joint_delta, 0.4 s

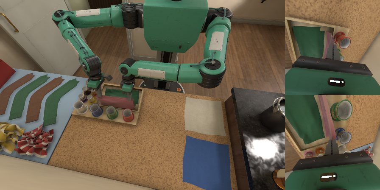R joints 91 78 -101 126 70 -70 -39, 494 -380 128, 30 0 -95, 95 1 30, 2. L joints 91 -8 -100 91 -107 84 13, 491 -191 130, 31 0 -95, 95 2 31, 2. Torso joints 628. Base. Camera 872 -23 817, -51 -12 -85, -18 98 -3

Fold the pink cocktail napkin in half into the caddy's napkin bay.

R508496507497546461491503 L495503518494540508471499 B500500500
